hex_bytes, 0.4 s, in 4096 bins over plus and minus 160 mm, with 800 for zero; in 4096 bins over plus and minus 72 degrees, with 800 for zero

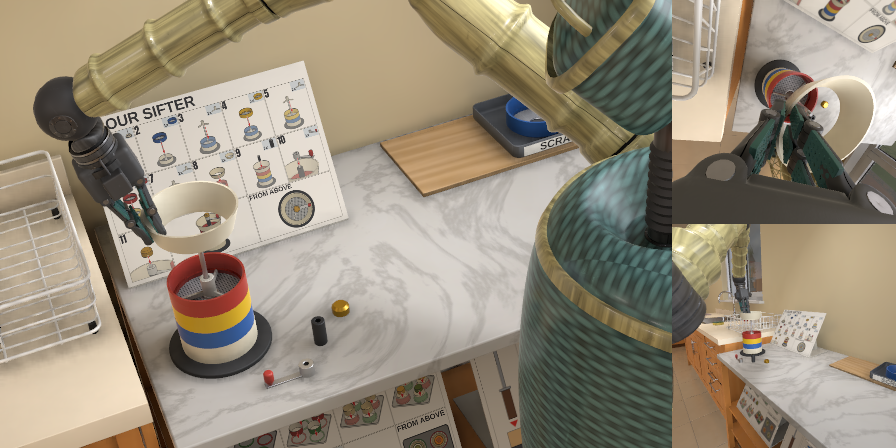R -384 939 1347, 27 96 12, 89 -29 36, 10. Camera 1208, -6 58 81, 99 11 0

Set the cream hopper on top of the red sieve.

7F17A0942800800800FF3
